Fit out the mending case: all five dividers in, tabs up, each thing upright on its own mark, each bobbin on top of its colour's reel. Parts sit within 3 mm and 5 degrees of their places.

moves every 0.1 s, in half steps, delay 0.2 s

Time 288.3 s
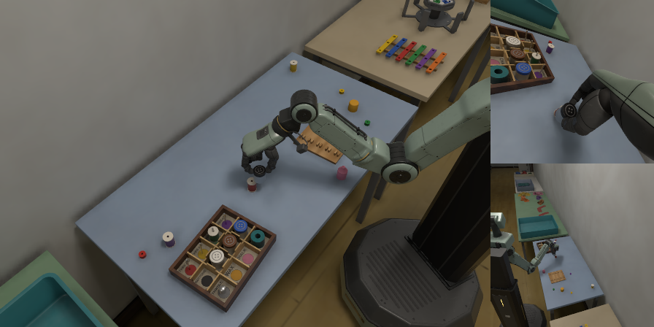C550 R500729431500600500400500498021t519527649i520580650m508554576r487551568e601717427

R451490404
R451490404
R452490405
R452490405501502502500
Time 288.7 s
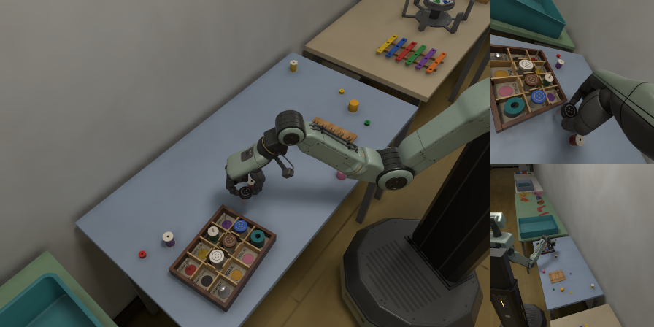C550 R488727407501600500400501498021t519527649i520580650m508554576r487551568e593711417

R452490405
R451490404
R452492405
R452492405
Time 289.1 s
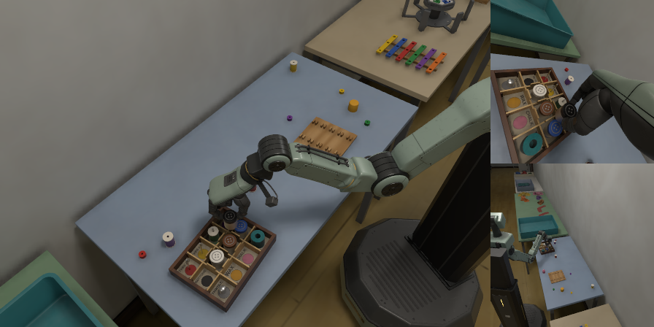C550 R479725389501600501400501499021t519527649i520580650m508554576r487551568e584703407

R454496409
R456508417
R464524431
R478532455
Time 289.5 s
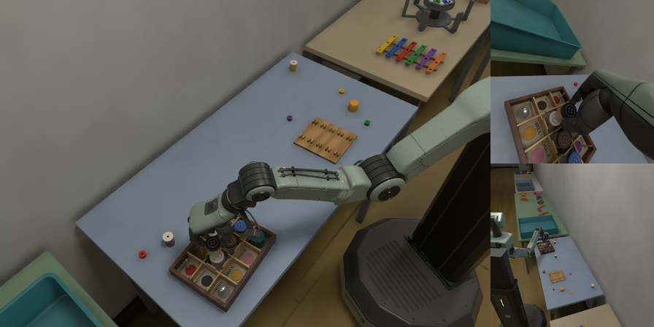C550 R468725366501600501400501499021t519527649i520580650m508554576r487551568e576691396

R489534483
R496522497
hold
R501500502498500501500
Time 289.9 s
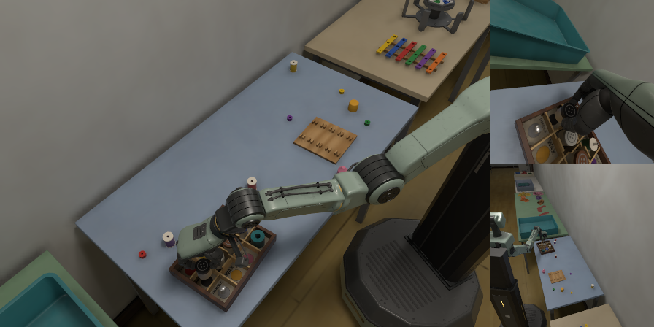C550 R464731359501600501400501499021t519527649i520580650m508554576r487551568e574688393

hold
hold
hold
R499516503499500498500
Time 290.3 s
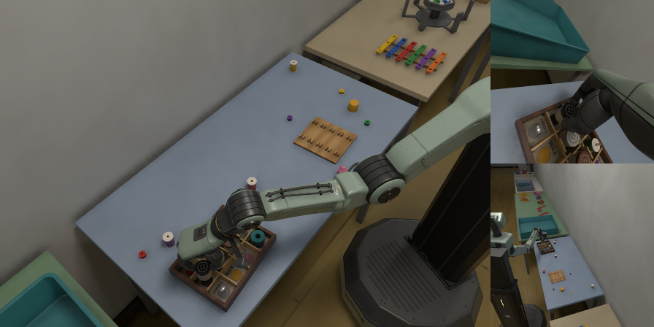C550 R464731360500600500400500499021t519527649i520580650m508554576r487551568e574688393

R499534503498500497500
R498540501498500497500
R500538500
R500526500
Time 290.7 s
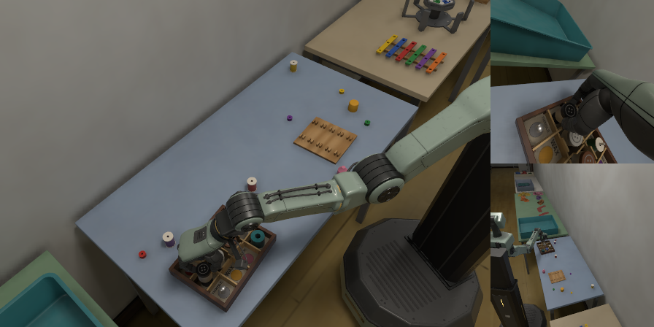C550 R464737360502600499400502499021t519527649i520580650m508554576r487551568e574688394

R503514501
R500506500
R500506500
hold
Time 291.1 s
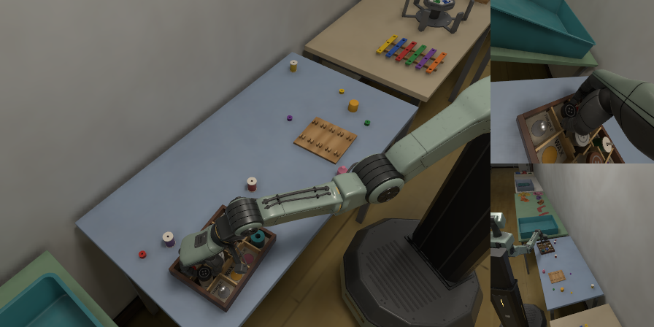C550 R464741360502600499400502499021t519527649i520580650m508554576r487551568e574688394

hold
Rt501509498i501492498r500501500
Rt500503500i500497500
Rt500499500i500501500r500499500
Rr500499500
Rt500499500
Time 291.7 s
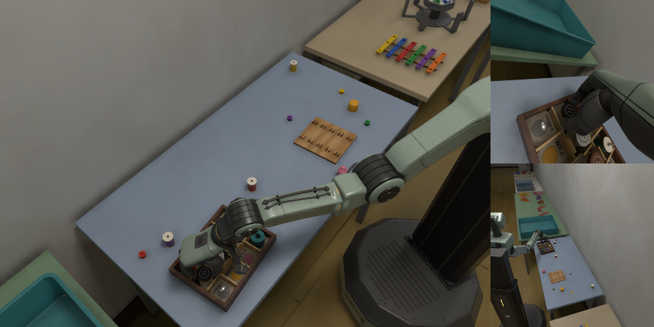C550 R464741360502600499400502499023t519526649i520581650m508554576r487551568e574688394

R500498500i500501500
R500490500t500497500i499503500
R501478502t500494500i499509500m500499504r500499503
R505468509t500496500i499507500m500498508r500499506
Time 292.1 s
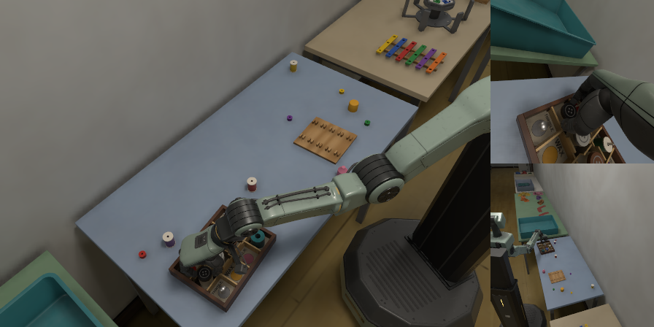C550 R464741360502600499400502499025t519524649i520583650m508554576r487551568e574688394

R507462521500502500500t500499500m500498509r500499506
R515466549500508500500t500502500m500499508r500499507
R525474573500510500500m500500506r500499506
R532488590499512498500m500500503
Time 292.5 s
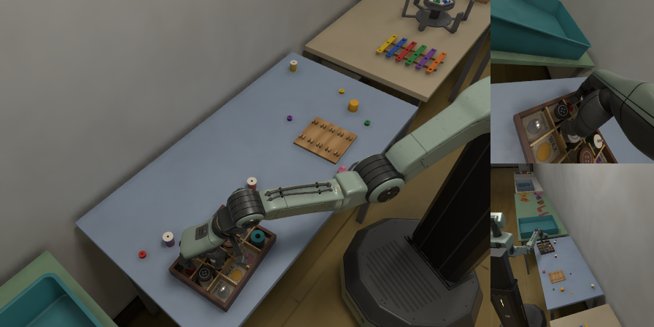C550 R466733365501600499400501501030t519521649i519590650m508552585r487549575e576691396

R534496598501514497500m500501502r500500503
R535502600502514499500m500501502
R535504600502514499500
R535506600502514499500
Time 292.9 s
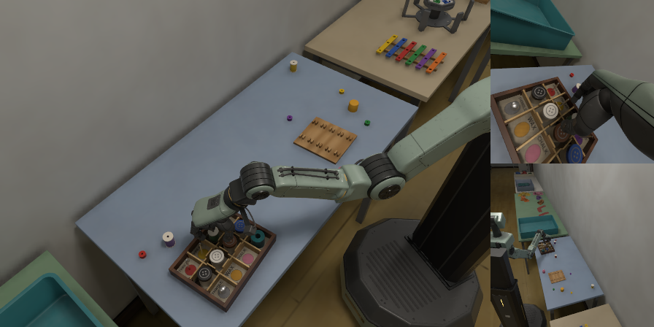C550 R473731386501600499401501511030t519522649i519590650m508552589r487548580e583701406

R535504600502514499500
R536504601501514497500
R535504600501512497500
R534504598502512499500
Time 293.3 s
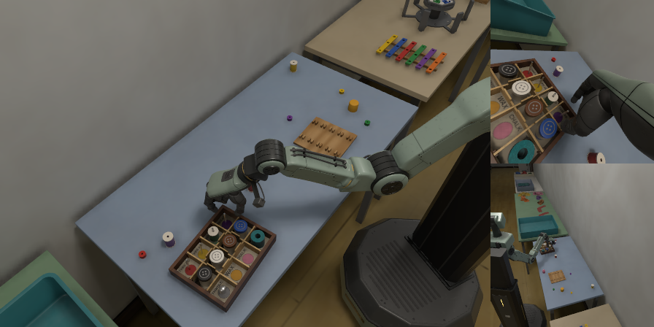C550 R481732408501600499402501522030t519522649i519590650m508553590r487548580e589708415

R535504600502514499500
R535504600502514499500
R535504600502514499500
R534504598500514500500
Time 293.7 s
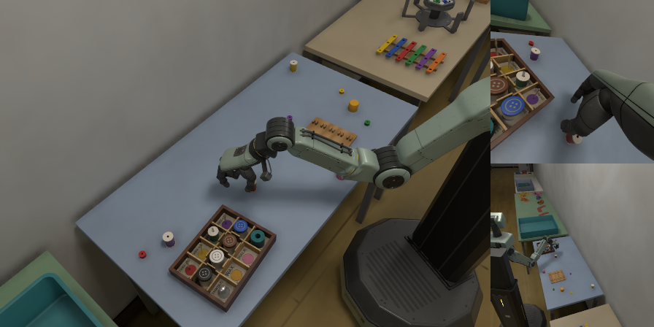C550 R489733433501600499405501532030t519522649i519590650m508553590r487548580e595713423

R534504598500514500500
R534504598502514499500
R534504598502514499500
R534502598502514499500
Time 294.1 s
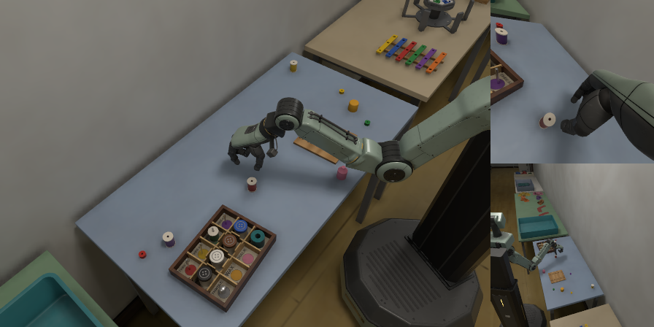C550 R496734452501600499409501541030t519522649i519590650m508553590r487548580e600716431

R536504599502514499500
R536504599502514499500
R534502598502512499500
R534502598500512500500
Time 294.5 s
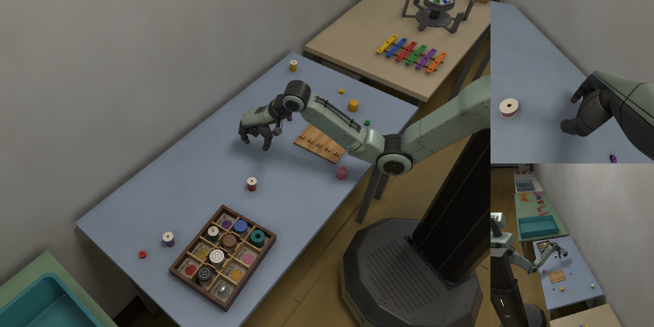C550 R504735474501600499414501550030t519522649i519590650m508553590r487548580e604716438

R534504598501514502500
R535504597503514501500
R535502597502514499500
R534502598502514499500
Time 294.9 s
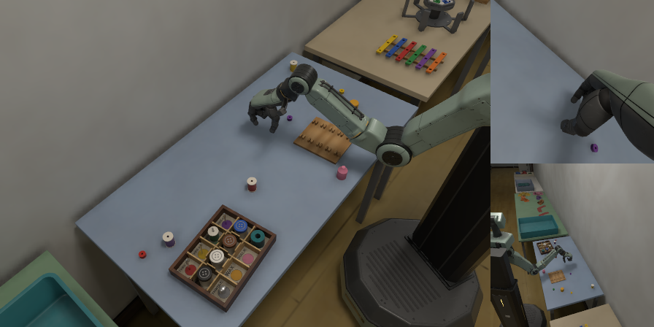C550 R511735496501600499419501559030t519522649i519590650m508553590r487548580e606716446

R534502598502514499500
R535502600500514500500
R535504597501514502500
R535502597503514501500
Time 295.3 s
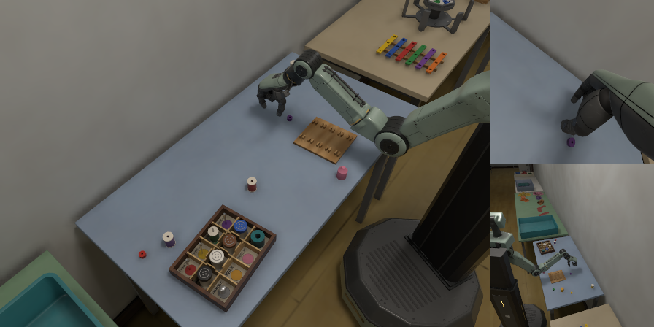C550 R518736518501600499426502567030t519522649i519590650m508553590r487548580e607713455

R535504597502514499500
R534502598503514501500
R534504598503514501500
R534502598503514501500
